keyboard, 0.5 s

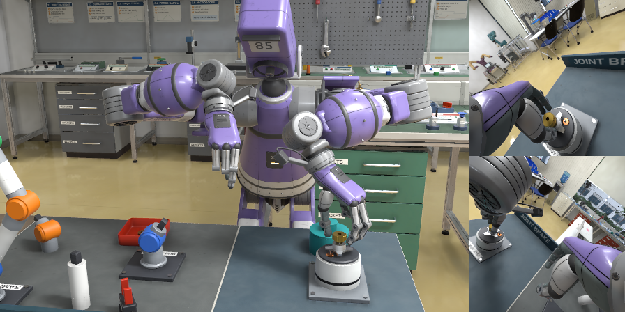R -15 349 1011, 0 100 0, 12 0 -99, 22, tips 15 21 124, 15 72 126, 6 43 74, -10 40 66. L 207 445 933, -1 100 0, -79 -1 61, 36, tips 14 -21 124, 24 -72 125, 7 -72 125, -10 -40 66. Base. Camera 558, 0 29 96, 100 1 0

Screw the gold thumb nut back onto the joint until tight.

R> x1 L> q60 x12 thumb 1 -7 0 index 0 9 0 middle 0 5 0
